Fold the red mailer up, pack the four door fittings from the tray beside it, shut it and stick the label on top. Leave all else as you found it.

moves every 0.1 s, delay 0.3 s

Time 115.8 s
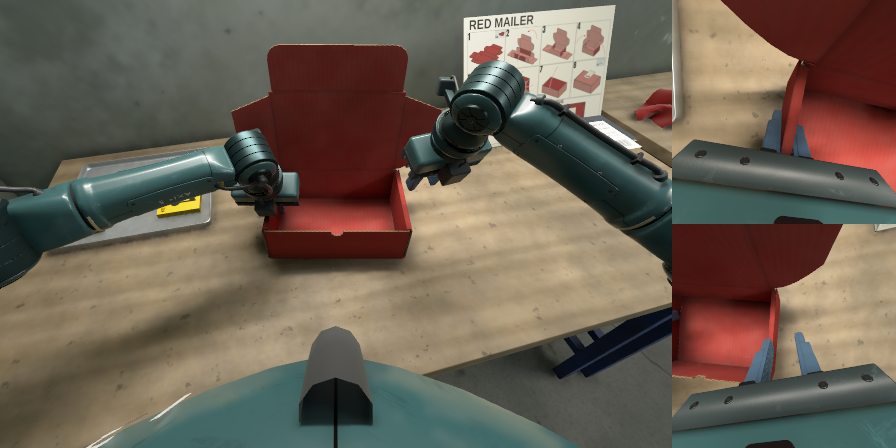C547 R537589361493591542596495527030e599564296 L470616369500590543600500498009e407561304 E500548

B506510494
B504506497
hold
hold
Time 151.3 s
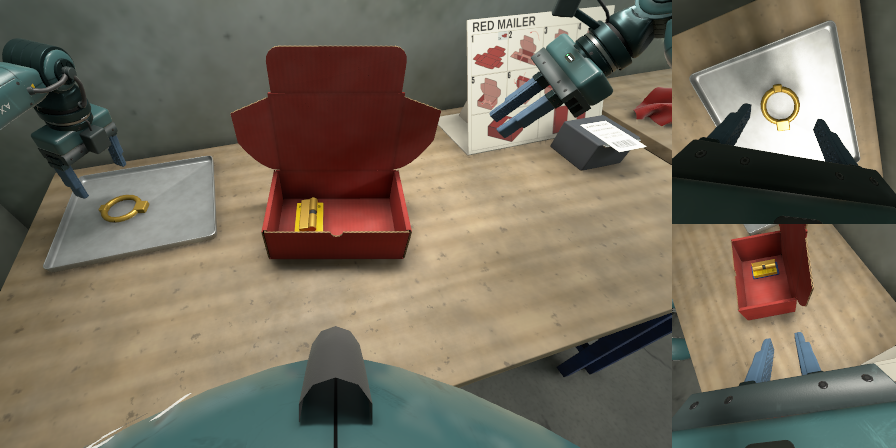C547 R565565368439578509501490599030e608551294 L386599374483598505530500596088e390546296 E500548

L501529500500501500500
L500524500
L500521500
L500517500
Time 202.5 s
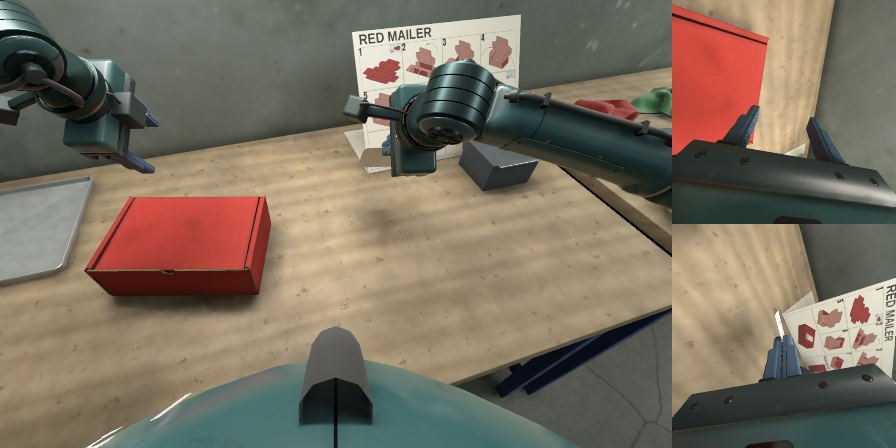C547 R517574363489572569498431572000e594547305 L427571360500586552500448586067e374532278 E500548

R490500495
R500500500
R501501500500499500500
hold
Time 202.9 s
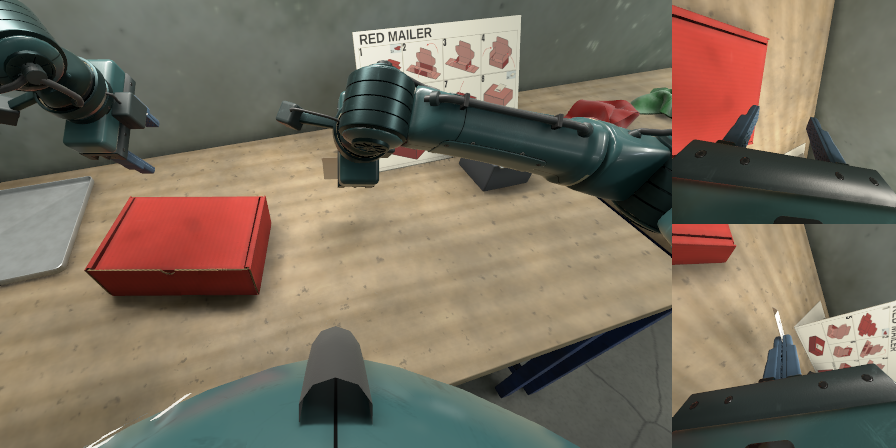C547 R504574358492574567501433574000e582547311 L427571360500586552500448586067e374532278 E500548

R500500500
B499503500
B498507500
B497511500
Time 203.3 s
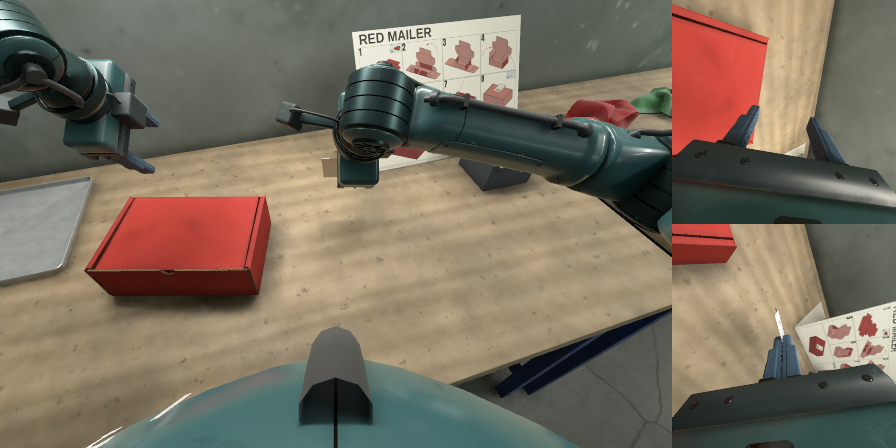C547 R504574358492574567500433574000e582547311 L427571360500586552500448586067e374532278 E500548

B495516500
B494520500
B493524500
B492528501
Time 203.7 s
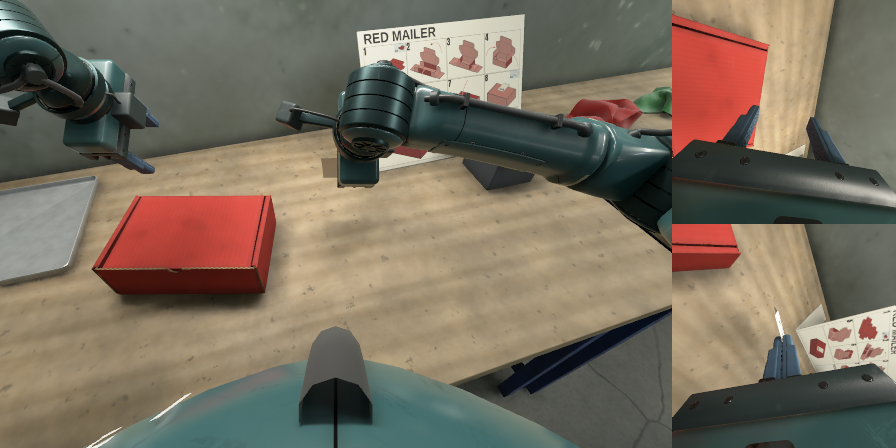C547 R504574358492574567500433574000e582547310 L427571360500586552500448586067e374532278 E500548

B491531501
B490533500
B490535500
B489537500
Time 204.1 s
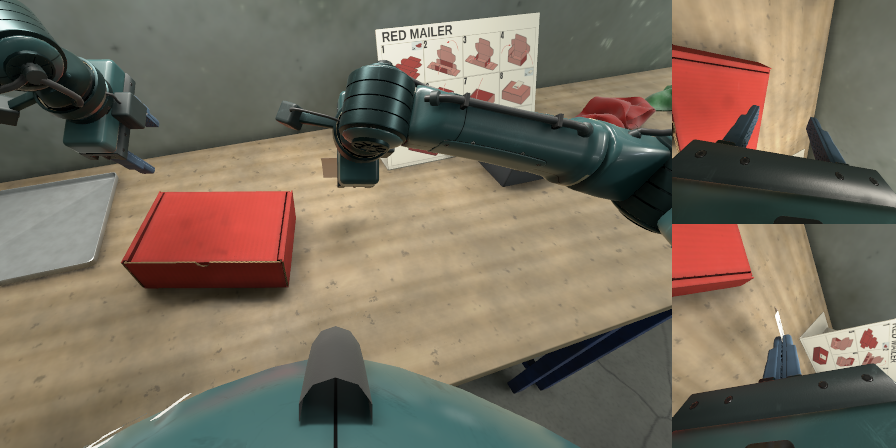C547 R504574358492574567500433574000e582547311 L427571360500586552500448586067e374532278 E500548

B489538500
B489538500
B489537501
B489536501
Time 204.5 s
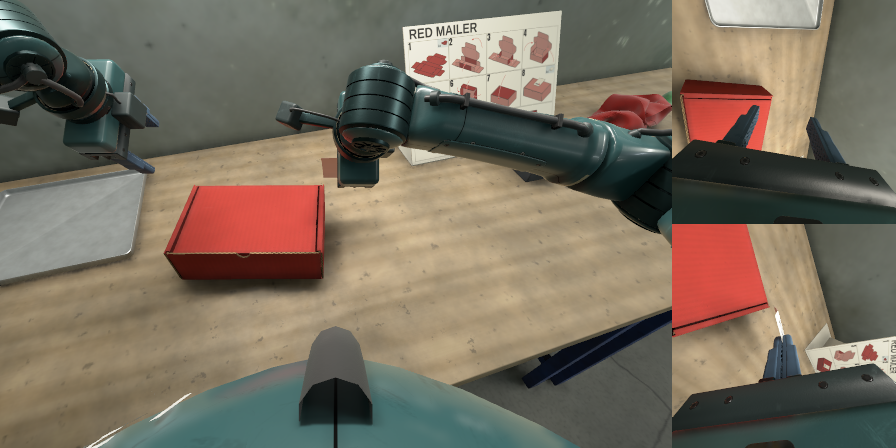C547 R504574358492574567500433574000e582547311 L427571360500586552500448586067e374532278 E500548

R500500500 B489535500
B490534500
B491531500
B492527500
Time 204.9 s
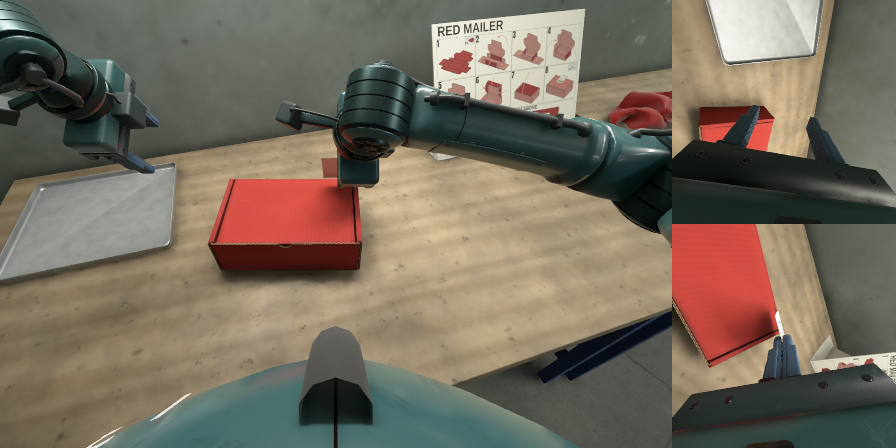C547 R504574358492574567500433574000e582547311 L427571360500586552500448586067e374532278 E500548

B493524500
B494520500
B496516500
B497511500
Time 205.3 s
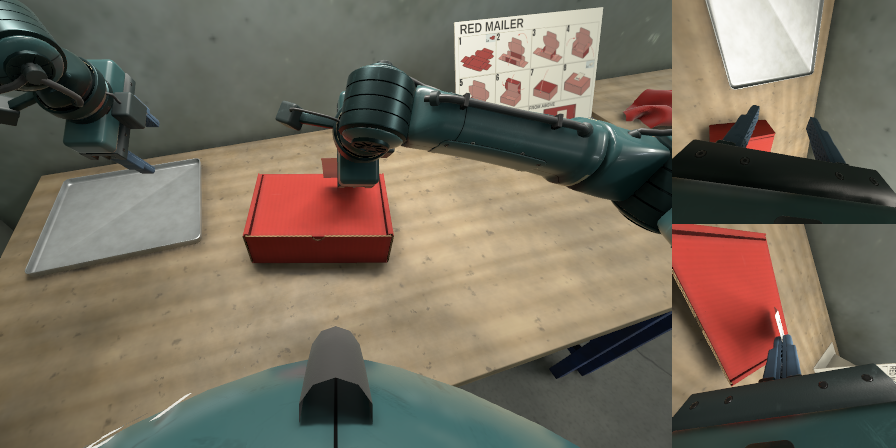C547 R504574358492574567500433574000e583547311 L427571360500586552500448586067e376532279 E500548

B498507501
hold
hold
hold
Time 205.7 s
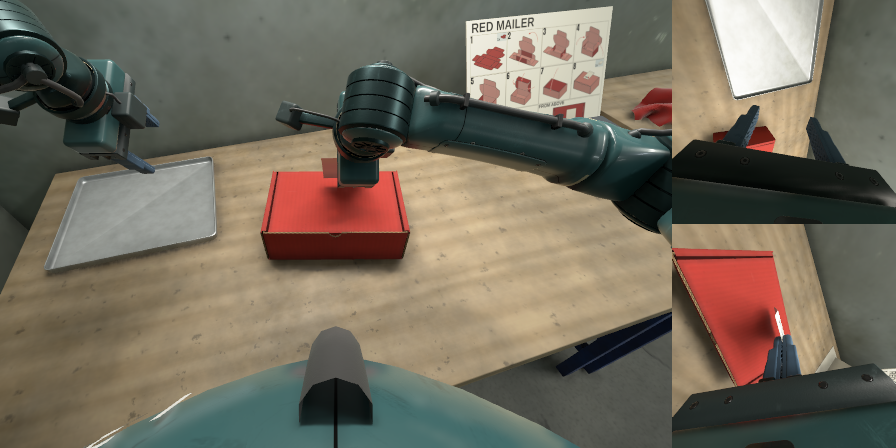C547 R504574358492574567500433574000e582547311 L427571360500586552500448586067e374532278 E500548

hold
hold
R503511501
R507522501
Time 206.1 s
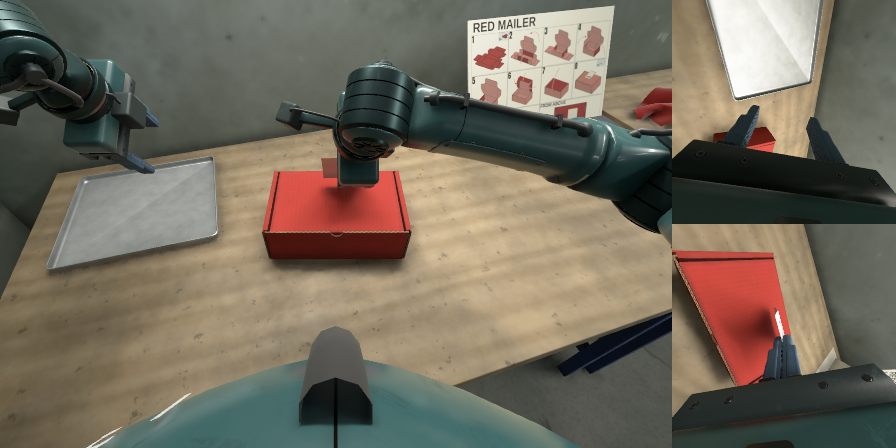C547 R504574358492574567500433574000e582547311 L427571360500586552500448586067e374532278 E500548

R506524497
R502520491
R500518490
R500516492
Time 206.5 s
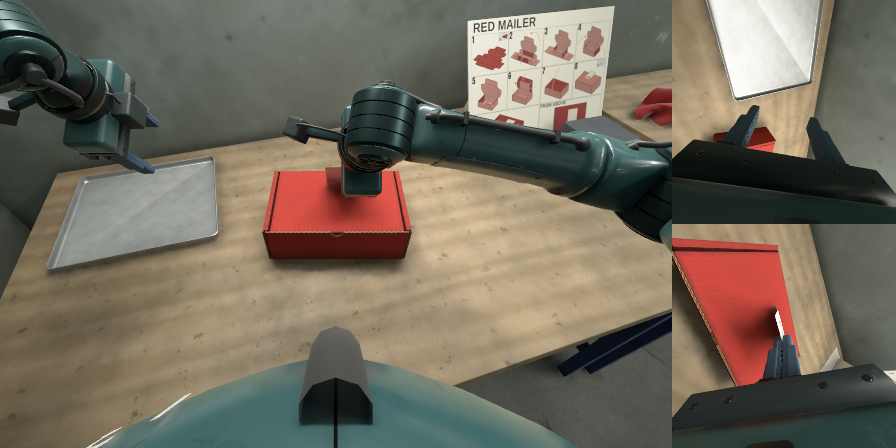C547 R506581358492574567500433574000e584551309 L427571360500586552500448586067e374532278 E500548

R500514494
R500513494
R500511495
R500509496
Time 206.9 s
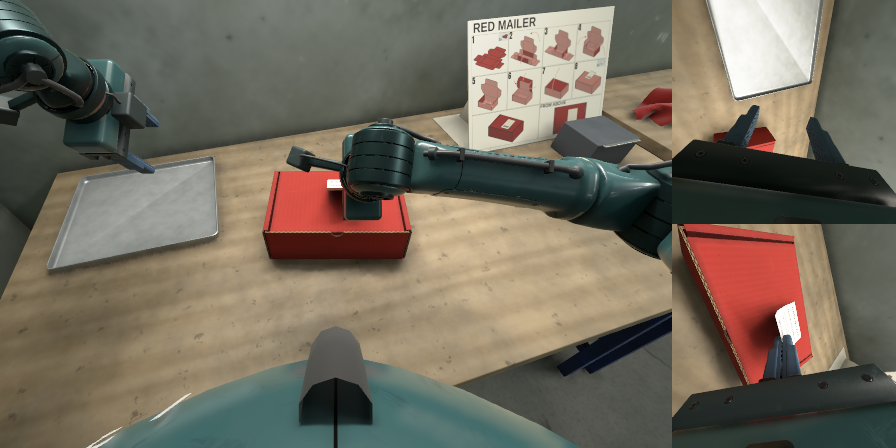C547 R506588354492574567500433574000e585555308 L427571360500586552500448586067e374532278 E500548

R500506497
hold
hold
hold
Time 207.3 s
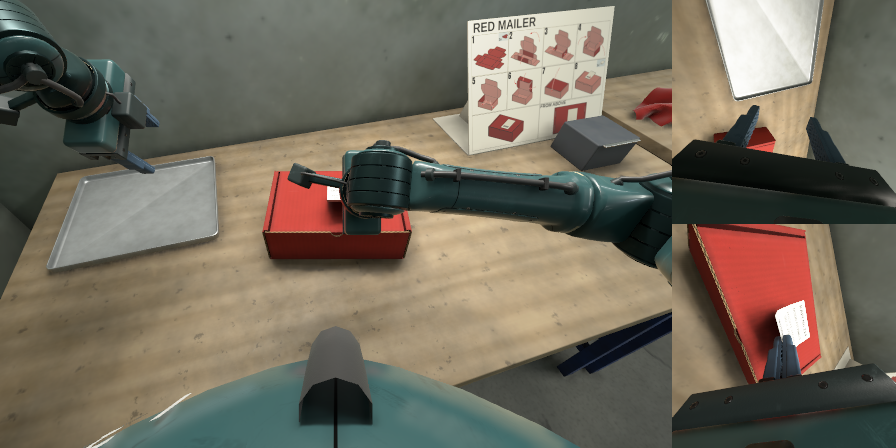C547 R506592353492574567500433574000e585557307 L427571360500586552500448586067e374532278 E500548

hold
hold
R500499500
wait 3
R500500500500500500514
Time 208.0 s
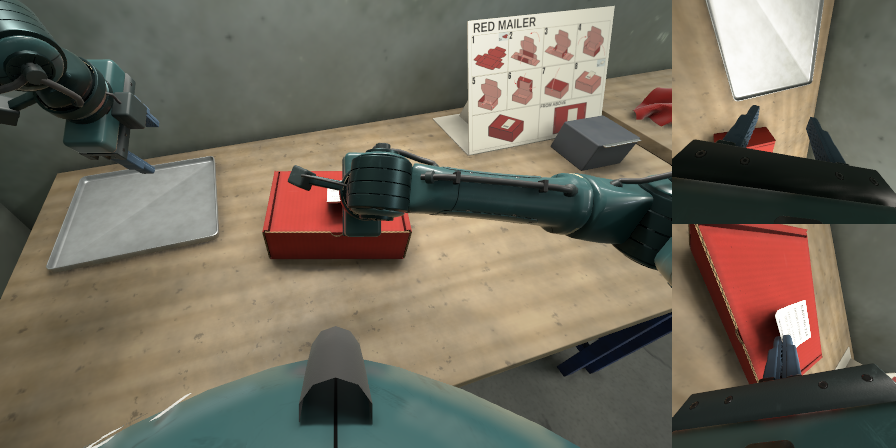C547 R506592353492574567500433574000e585557307 L427571360500586552500448586067e374532278 E500548

hold
hold
hold
R500498497
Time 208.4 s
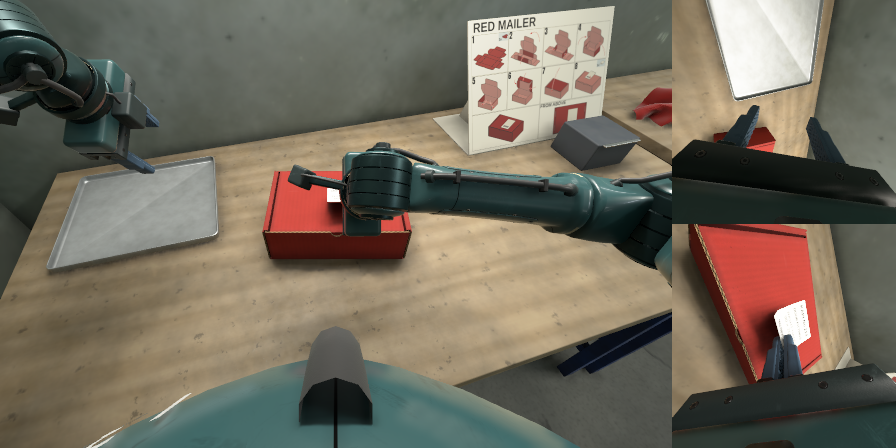C547 R506592353492574567500433574012e585557307 L427571360500586552500448586067e374532278 E500548

R500496492
R500494489
R501493488
R501493488
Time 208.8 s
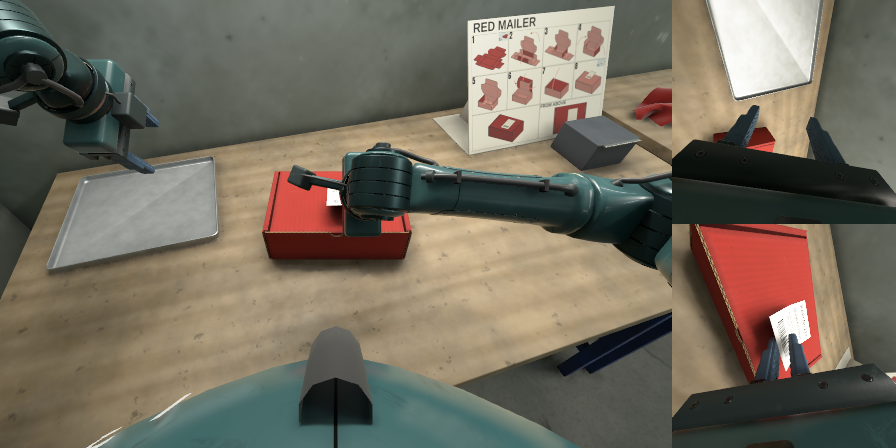C547 R506591351492574567500433574014e585557307 L427571360500586552500448586067e374532278 E500548

R500493487
R499492485
R499492485
R500494488
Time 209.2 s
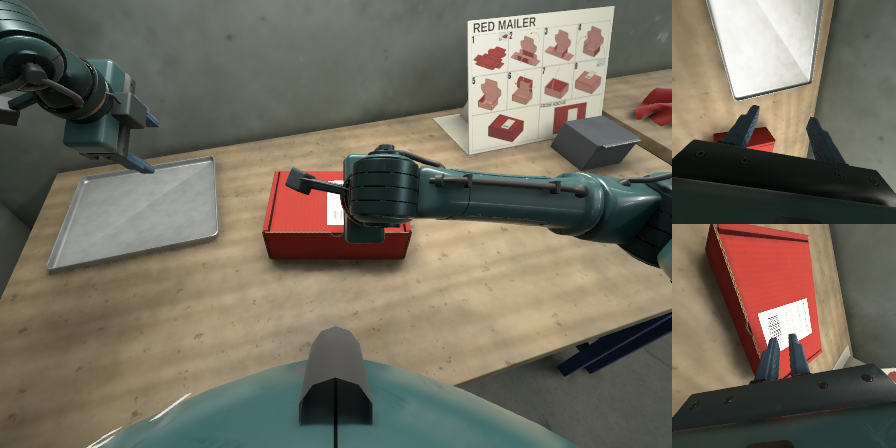C547 R506588346492574567500433574014e585556307 L427571360500586552500448586067e374532278 E500548

hold
R500499499
hold
hold
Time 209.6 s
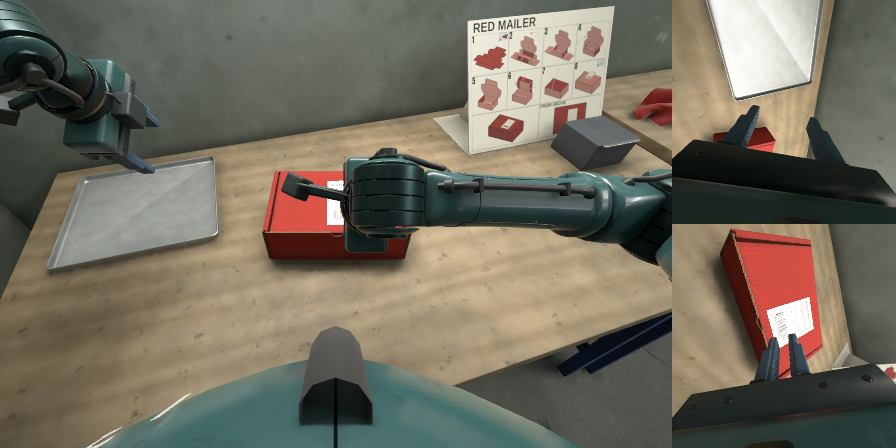C547 R506586341492574567500433574014e585556307 L427571360500586552500448586067e374532278 E500548

R498502512493500500500
R497504524486500500500
R496505529484500500500
R496505529484500500500
R496505529485500500500
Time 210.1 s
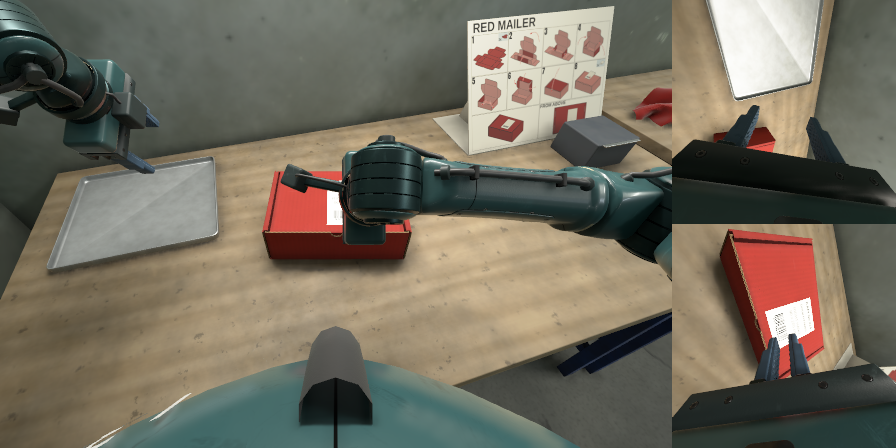C547 R505586346492580559500441581014e584555308 L427571360500586552500448586067e374532278 E500548

R497506530487500500500e484492507
R498508531492500500500
R499511532
R500513533
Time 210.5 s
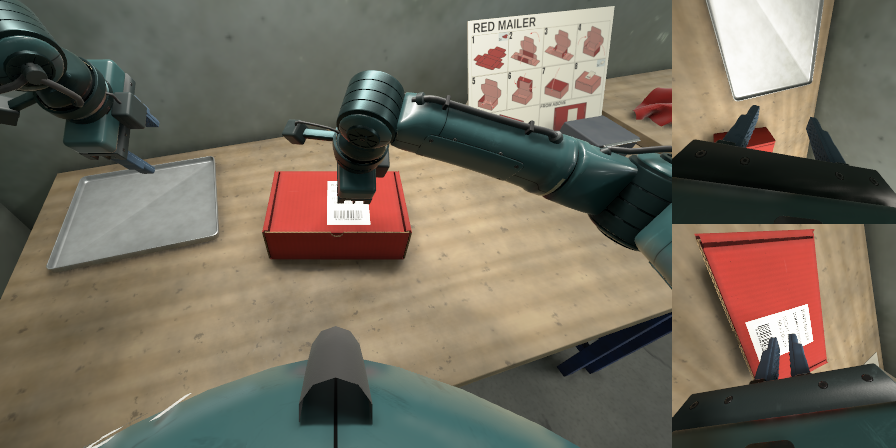C547 R504589358492591540500460592014e578552311 L427571360500586552500448586067e374532278 E500548

R501513531
R500513519
R500514506
R500511500
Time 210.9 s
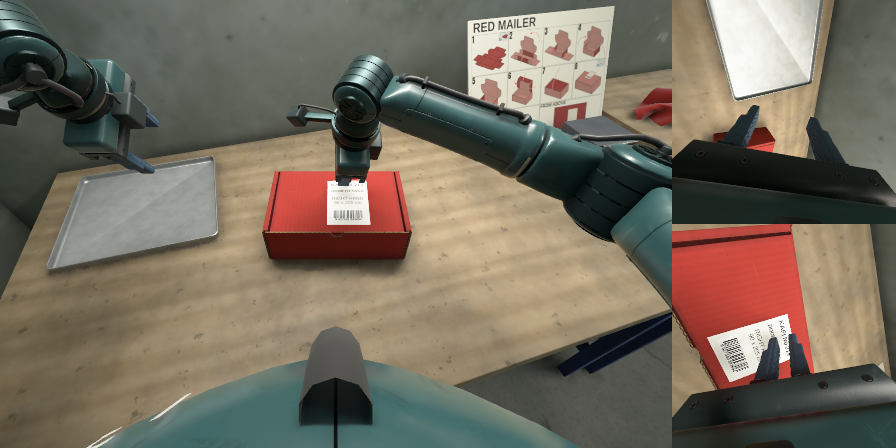C547 R504593372492593537501463593014e572552312 L427571360500586552500448586067e374532278 E500548

R501507500
hold
R500502500
R500495500
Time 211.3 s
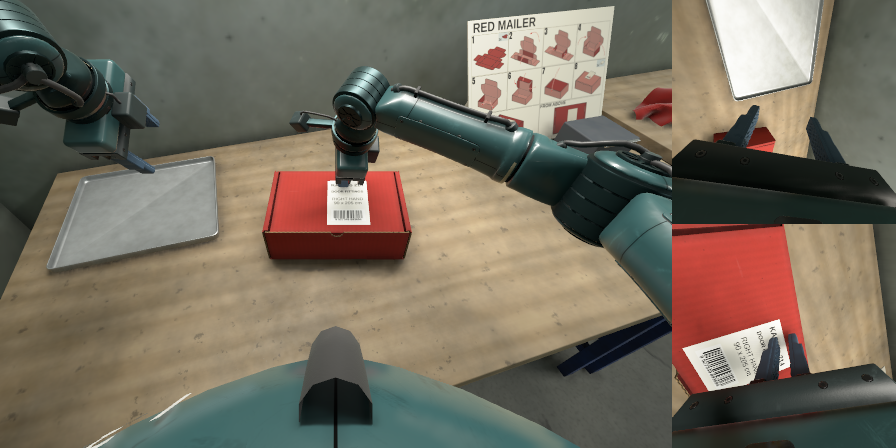C547 R504597374492592538501462593014e571554312 L427571360500586552500448586067e374532279 E500548

R500488497
R500488483
R501496469
R501507476
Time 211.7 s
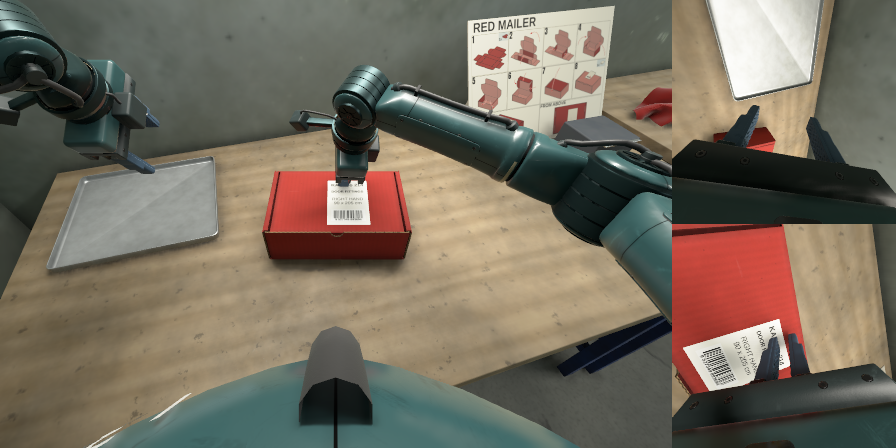C547 R504595373492592537500462593014e571553312 L427571360500586552500448586067e374532278 E500548

R500513490
R500512498
R500508500
hold
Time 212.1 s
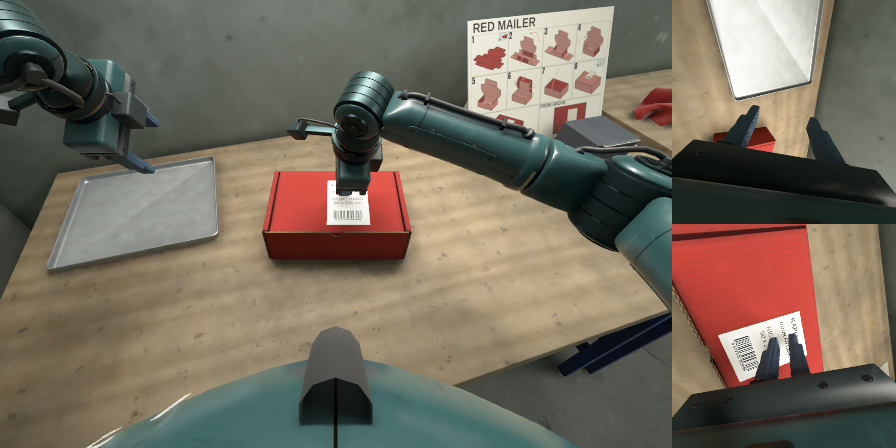C547 R504597365492592538501462593014e575556311 L427571360500586552500448586067e374532278 E500548

R500502501
R500494501
R500487498
R500488482e507493500
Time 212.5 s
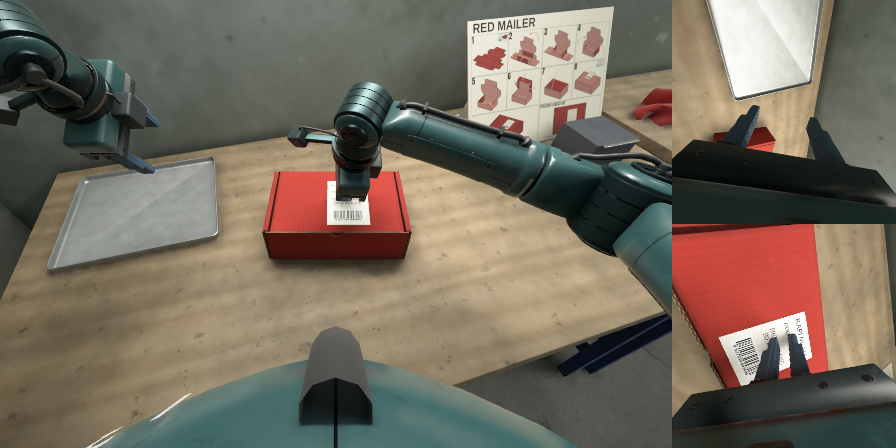C547 R504598365492592538501462593014e575556311 L427571360500586552500448586067e374532279 E500548

R500496468
R500507475
R500514491
R500513499
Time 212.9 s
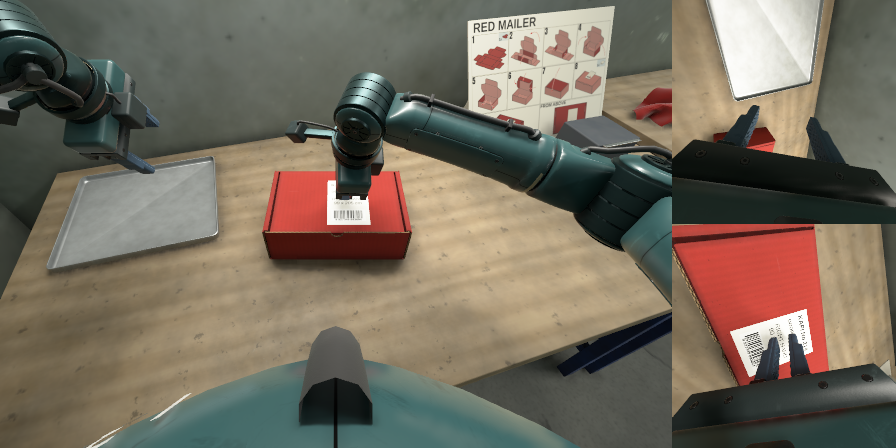C547 R504594357492592538501462593014e578554310 L427571360500586552500448586067e374532278 E500548

R500508500
hold
hold
R500503500
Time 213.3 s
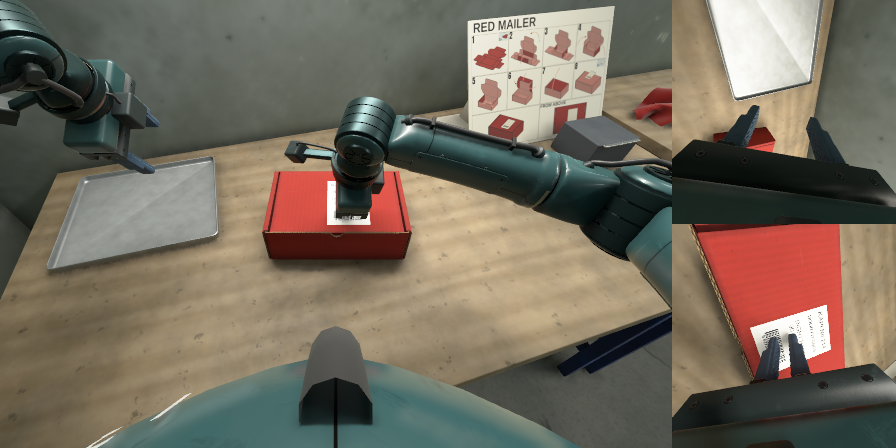C547 R504598355492592538501462592014e579557310 L427571360500586552500448586067e374532279 E500548

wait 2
R505482492499500500540
R511461484499500500540
R520455478500500500540
R529463473500500500536
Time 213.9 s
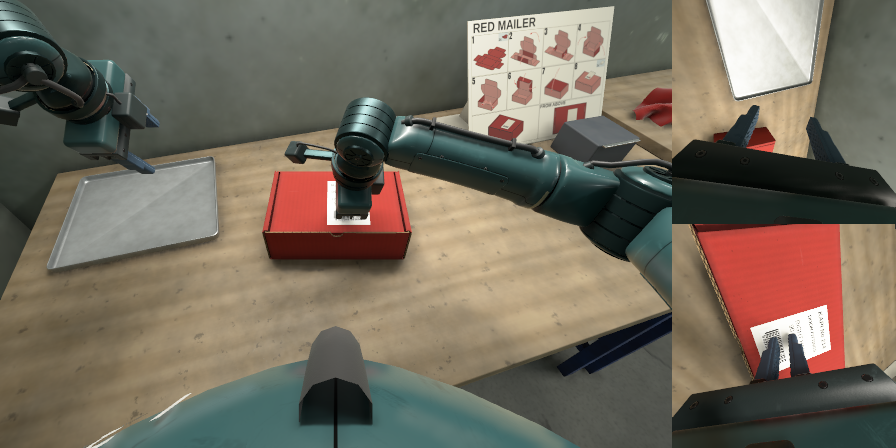C547 R504596354492592537501463593015e579556309 L427571360500586552500448586067e374532278 E500548

R537472471
R541478469
R543480468
R540482470
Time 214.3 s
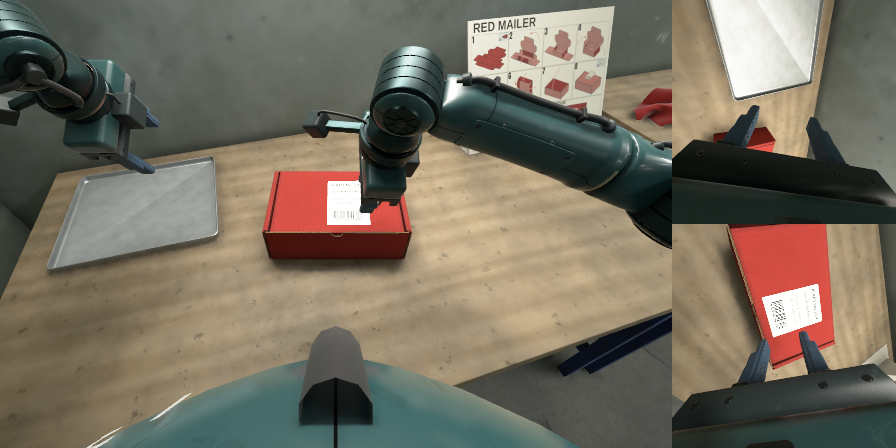C547 R516579343492592538501462593051e591550306 L427571360500586552500448586067e374532278 E500548

R525489481
R509496493
hold
hold
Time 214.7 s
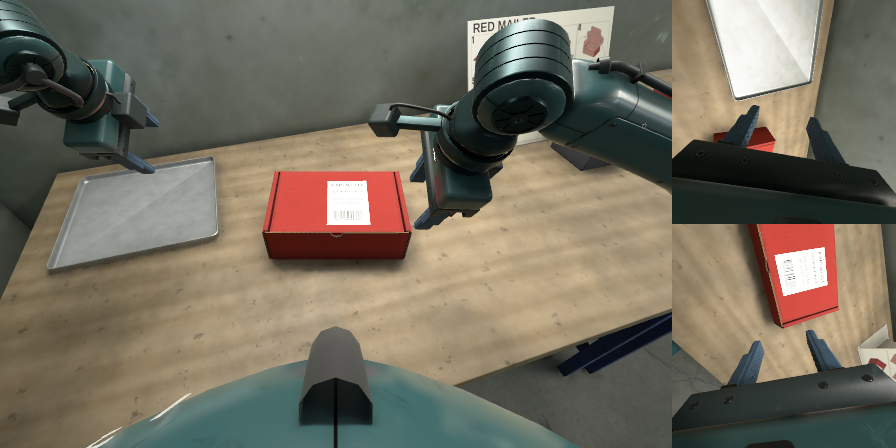C547 R530573331491592538501462593060e605547298 L427571360500586552500448586067e374532279 E500548

hold
hold
hold
hold
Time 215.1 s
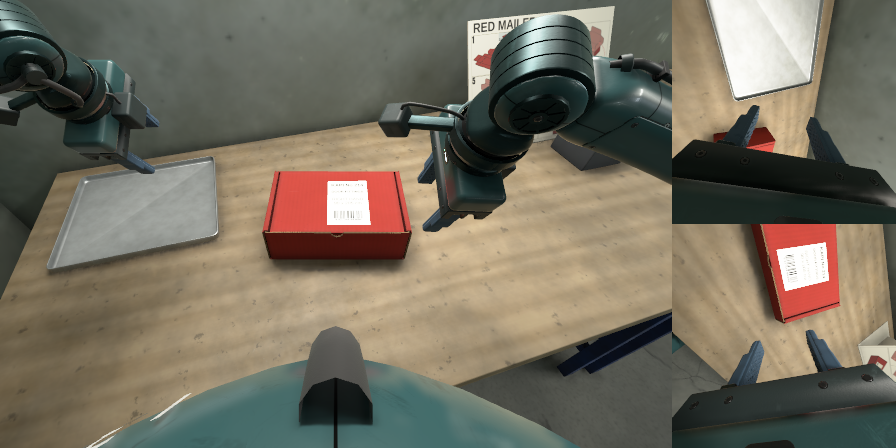C547 R531573331492592537501463593060e605547297 L427571360500586552500448586067e374532278 E500548

hold
hold
hold
hold
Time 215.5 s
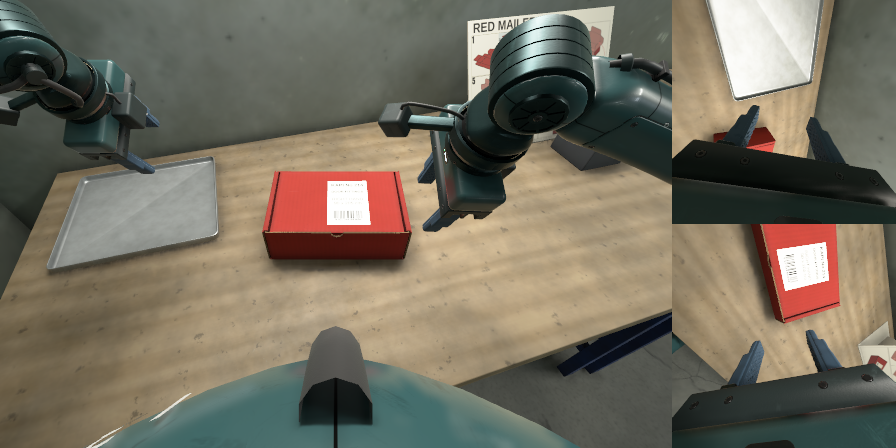C547 R531573331492592537501463593060e605547297 L427571360500586552500448586067e374532278 E500548

hold
hold
hold
hold
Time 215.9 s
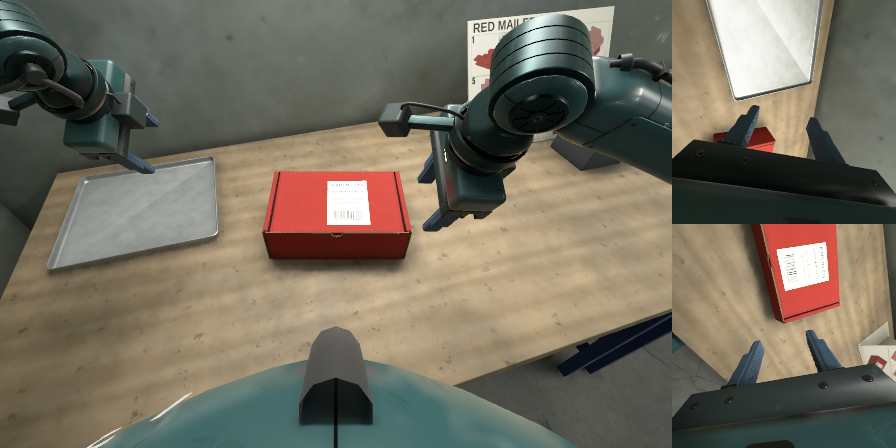C547 R531572331492592537501463593060e605547297 L427571360500586552500448586067e374532278 E500548

done
